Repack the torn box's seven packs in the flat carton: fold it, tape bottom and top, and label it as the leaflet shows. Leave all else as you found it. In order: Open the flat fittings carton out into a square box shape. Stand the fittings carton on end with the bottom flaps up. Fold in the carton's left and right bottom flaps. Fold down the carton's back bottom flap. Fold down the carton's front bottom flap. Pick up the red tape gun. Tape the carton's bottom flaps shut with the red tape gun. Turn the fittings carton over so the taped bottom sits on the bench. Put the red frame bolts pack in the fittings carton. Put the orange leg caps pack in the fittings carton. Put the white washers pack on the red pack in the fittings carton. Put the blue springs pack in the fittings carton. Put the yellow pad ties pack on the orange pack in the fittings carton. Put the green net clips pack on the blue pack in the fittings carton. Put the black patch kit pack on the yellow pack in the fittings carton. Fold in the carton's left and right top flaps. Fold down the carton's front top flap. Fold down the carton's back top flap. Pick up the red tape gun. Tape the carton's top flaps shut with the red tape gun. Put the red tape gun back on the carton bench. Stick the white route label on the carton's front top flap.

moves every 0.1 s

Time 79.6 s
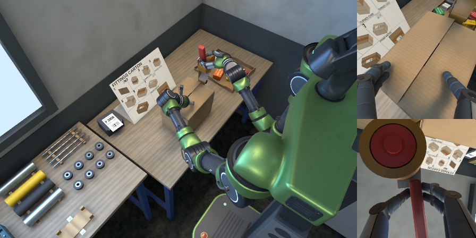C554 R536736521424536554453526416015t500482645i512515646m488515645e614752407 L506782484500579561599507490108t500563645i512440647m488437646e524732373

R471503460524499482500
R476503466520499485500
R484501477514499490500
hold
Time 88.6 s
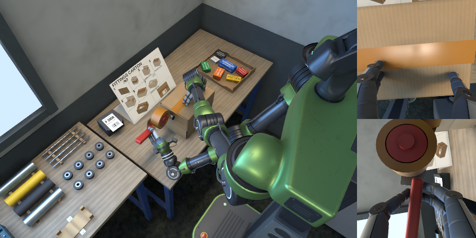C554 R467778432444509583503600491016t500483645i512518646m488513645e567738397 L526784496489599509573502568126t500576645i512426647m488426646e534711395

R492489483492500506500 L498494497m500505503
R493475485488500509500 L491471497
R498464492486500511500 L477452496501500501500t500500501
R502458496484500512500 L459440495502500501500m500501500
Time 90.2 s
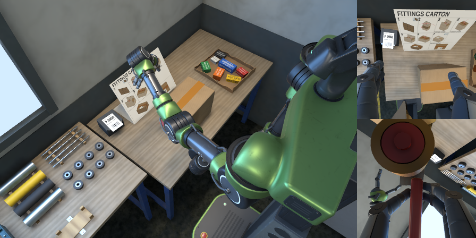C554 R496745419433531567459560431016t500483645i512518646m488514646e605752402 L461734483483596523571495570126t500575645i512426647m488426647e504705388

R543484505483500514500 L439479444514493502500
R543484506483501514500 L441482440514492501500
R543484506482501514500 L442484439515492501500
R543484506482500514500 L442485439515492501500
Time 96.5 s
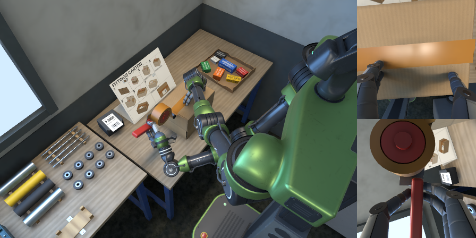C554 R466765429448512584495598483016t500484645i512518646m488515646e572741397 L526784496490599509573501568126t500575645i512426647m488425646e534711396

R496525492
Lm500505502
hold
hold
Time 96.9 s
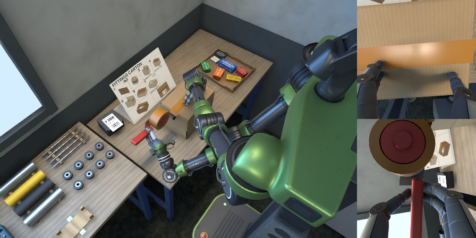C554 R465771427448508585502600491016t500484645i512518646m488515646e565737395 L526784496490599509573501568126t500576645i512426647m488425646e534711396

Lm500505503
R501499501
R502501505499500498500
R503502509498499497500
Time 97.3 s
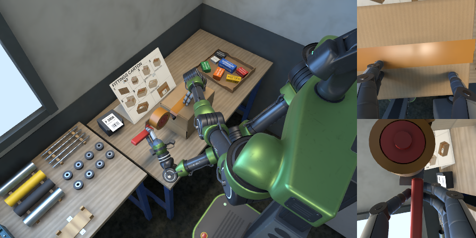C554 R465771427448509585502600491016t500484645i512518646m488515646e566737395 L526784496489599509573502568126t500575645i512426647m488425647e534711396

R506502513i500473487m500480491 Lm500506502
R509500514
R510496513
R509494510 Lt500501500
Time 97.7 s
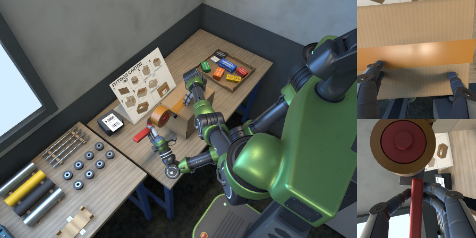C554 R467772431447512584504599488016t500484645i512518646m488515646e571741397 L526784496489599509573502568126t500576645i512426647m488426647e534711396

R507495508
R506500506
R505506505
R504511504m500482493 Lt500499500
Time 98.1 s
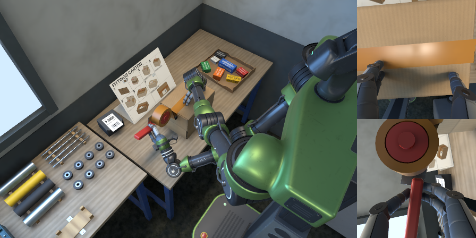C554 R468772433447512584504599488016t500483645i512518645m488514645e574742398 L526784496489599509573502568126t500576645i512426647m488427647e534710396

R502515503
R502517502 Lt500499500
R502517502 Lt500499500
R502515501
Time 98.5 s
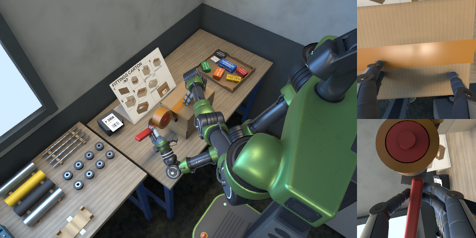C554 R468777433447512584503599488016t500483645i512518645m488514645e570740398 L526784496489599509573502568126t500576645i512426647m488426647e534710396

R502511502
Lt500498501
Lm500504502
Lm500504501
Lt500498501
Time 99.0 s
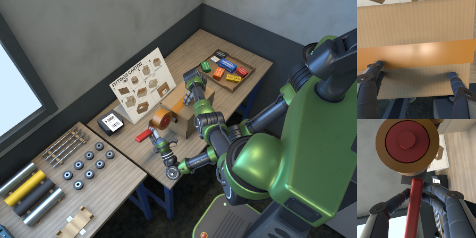C554 R468779433447512584503599488016t500483645i512518645m488514645e566738397 L527784496489599509573502568126t500576645i512426647m488426647e535710396

hold
R501498498501500499500
R497495492500500500500 Lt500497501
R494493487498500502500
R491491483497500503500 L501506497
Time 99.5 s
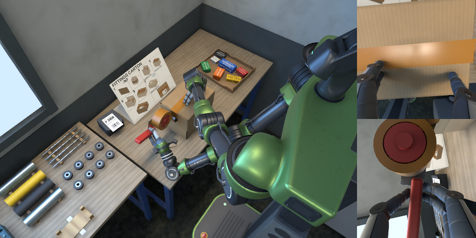C554 R467779431447513584503599486016t500483645i512518645m488514646e565737396 L527784496489599509573501568126t500575645i512426647m488425646e534711396

R492485485494500505500 L496491497
R495474490490500507500 L489469496m500506503
R499464495487500510500 L474450495501500501500t500498502
R503457498485500512500 L458440495502500502500t500500501m500499500
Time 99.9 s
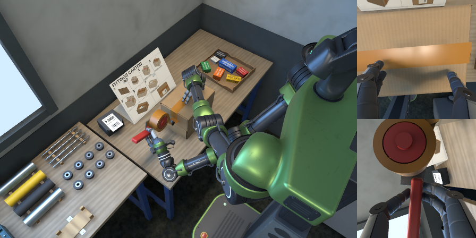C554 R465775428446517583497598478016t500483645i512518645m488514646e569739395 L525780496490599509573501568126t500574646i512426647m488429648e533713394

R511455493484500513500 L444443493503500502500t500501500m500497499
R519456486484500513500 L436447492503500502500t500501499m500496499
R529459479484499513500 L431449493503500502500t500501499m500497499
R537462475484500513500 L430450493503500502500
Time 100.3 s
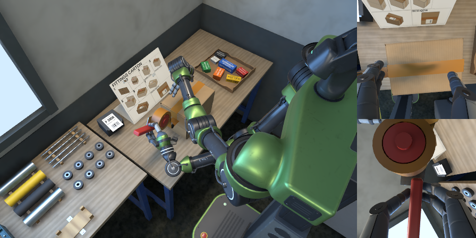C554 R469760425443525578482589458016t500483645i512518645m488514646e580745396 L505760494488598513573501568126t500574646i512426647m488426647e525712393

R543466476484500513500t500528486i500475489m500482493 L431451493503500502500
R546469480484500514500 L431450492503500502500
R547473487484500514500 L431452488503500502500
R546477494483500514500 L431455483504499503500
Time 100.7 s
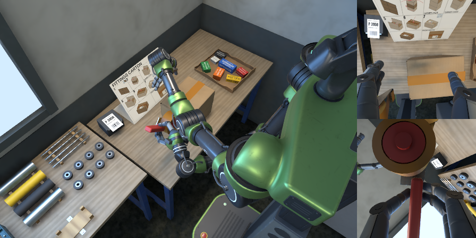C554 R483751418438531572470576442016t500483645i512518645m488514646e593749398 L483745492486598516573500568126t500575645i512426647m488426647e514705393

R545480500483501514500 L431459475507498502500
R543482503483501514500 L432464467509496502500
R543483504483501514500 L434470457511495502500
R543484505483501514500 L437476449513493502500
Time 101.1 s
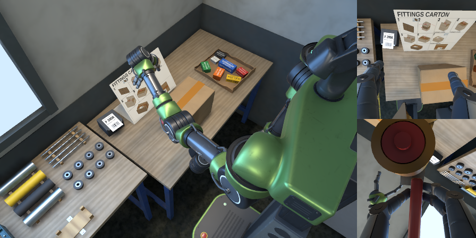C554 R496745419434535566460558429016t500483645i512518645m488514646e605752402 L461733484483596523571495570126t500575645i512426647m488426647e503704388

R543484505483500514500 L439480443514493502500
R543484506483500514500 L441483440515492501500
R543484506482500514500 L442484439515492501500
R543484506482500514500 L443484439515492501500
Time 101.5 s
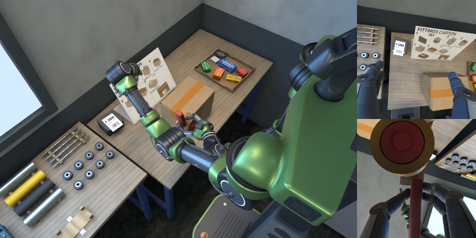C554 R509740421428537559453536420016t500483645i512517645m488515646e617752407 L442727466479591537565485574126t500575645i512426647m488426647e496714374

R543484506482501514500 L443485439515492501500
R543485506482501513500 L443485439515492501500
R535487505486501511500 L453488450512493501500
R523491503491500507500 L471492467
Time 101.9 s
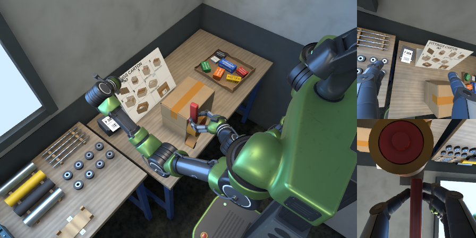C554 R522736423423537552449512415016t500483645i512517645m488515646e628751413 L424723448475583549559473576126t500575645i512426647m488426647e490719361

R511495501
L497498496
L500499499
hold
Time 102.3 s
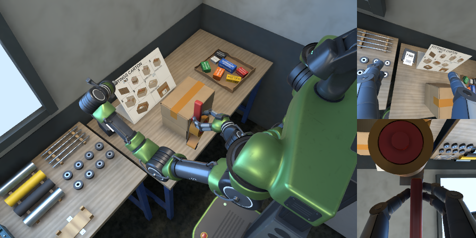C554 R524735423422536550449507415016t500483645i512517645m488515646e631751414 L420722444474582551558471577126t500575645i512426647m488426647e489720359

hold
hold
R502500499
hold
hold
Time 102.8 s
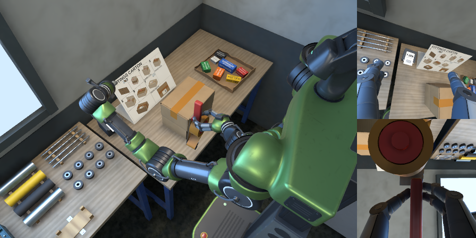C554 R524735423422536550448508415016t500483645i512517645m488515646e631751414 L420722444473582551558471577126t500575645i512426647m488426647e489720359

R502500500
hold
R502499499
hold
R497498501500500500500 L503497497500499501500
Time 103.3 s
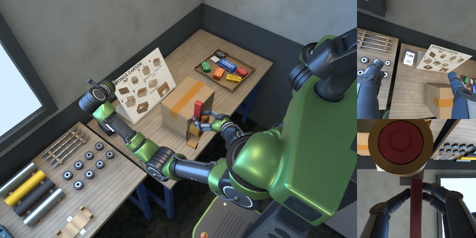C554 R525736423422536551448508415016t500483645i512517645m488515646e631751414 L420722444473582550558472577126t500575645i512426647m488426647e489720359

R480495511499501499500 L508489486499497505500
R461493522499502498500 L514479473498495509500
R446490530499502497500 L520470461496494512500
R440489534499502496500 L523466454495493514500
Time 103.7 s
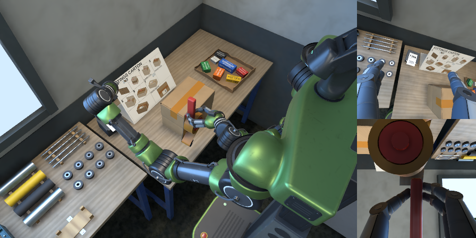C554 R515735428423538551447507415016t500483645i512517645m488515646e623752409 L423717438465581548556477579126t500575645i512426647m488426647e492724357

R438488535499502496500 L525463450495492515500
R438488536499503496500 L527460447495491516500
R438487536499503496500 L530458444494490518500
R442488534499502496500 L529459445494490517500
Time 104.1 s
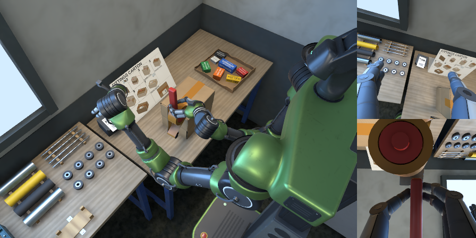C554 R495732439426543553445509417016t500483645i512517645m488515646e602751405 L430705422448576540552491585126t500575645i512426647m488426647e497730353

R459490525 L522470459495492513500
L513482476
hold
R500498500500500500500
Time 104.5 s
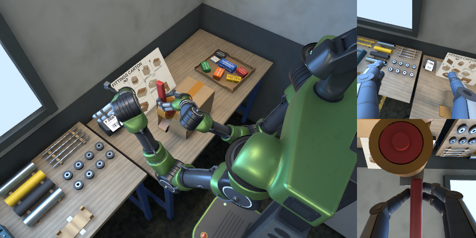C554 R485730446428545553445509417016t500483645i512517645m488515646e591749405 L435698412437571533546500589126t500575645i512426647m488426647e499732352

hold
hold
B501498500
B502494500
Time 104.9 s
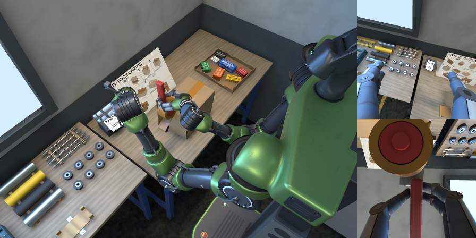C554 R485730446428545553445509417016t500483645i512517645m488515646e590749405 L435698412437571533546500589126t500575645i512426647m488426647e499732352

B504489500
Rt500528485i500476490m500481492 B507483500
B509476500
B511470500
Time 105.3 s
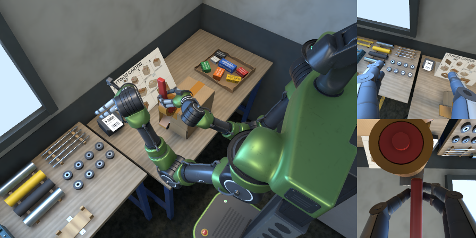C554 R486730452428545553445509417016t500483645i512517646m488515646e592749412 L437698418437571533546500589126t500575645i512426647m488426647e501732359

L503499503 B513464500
B516459500
B518455500
B519451500
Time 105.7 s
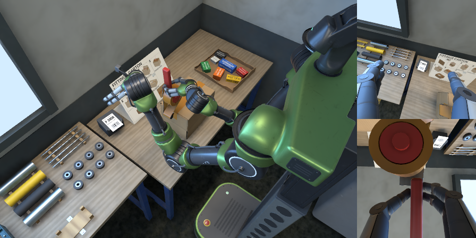C554 R492730469428545553445509417016t500483645i512517646m488515646e597749428 L442698435437571533546500589126t500575645i512426647m488426647e506732376

B521446500
B522441500
B524438500
B524435500
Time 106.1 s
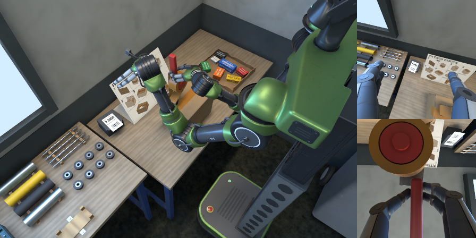C554 R499730493428545553445509417016t500483645i512517646m488515646e605749452 L449698459437571533546500589126t500575645i512426647m488426647e514732400

B526433500
B526431500
B527429500
B527428500
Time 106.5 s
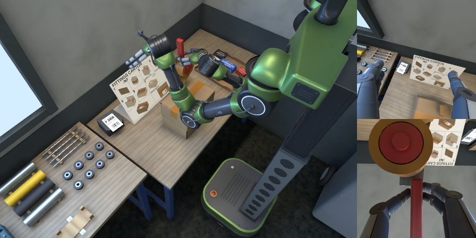C554 R507730522428545553445509417016t500483645i512517646m488515646e613749481 L458698488437571533546500589126t500575645i512426647m488426647e522732428

B528427500
B528427500
B528427500
B528428500
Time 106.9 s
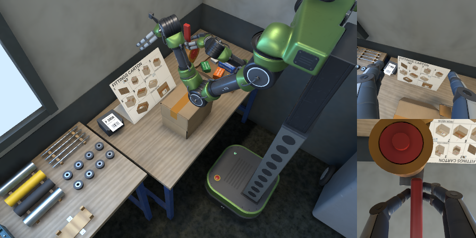C554 R516730549428545553445509417016t500483645i512517646m488515646e622749512 L466698515437571532546500589126t500575645i512426647m488426647e532732459

B527430500
B526432500
B525434500
B524437500
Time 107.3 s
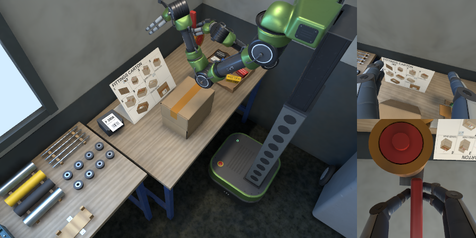C554 R525730582428545553445509417016t500483645i512517646m488515646e631749541 L476698548437571532546500589126t500575645i512426647m488426647e540732488

B523440500
B521444500
B520448500
B518453500
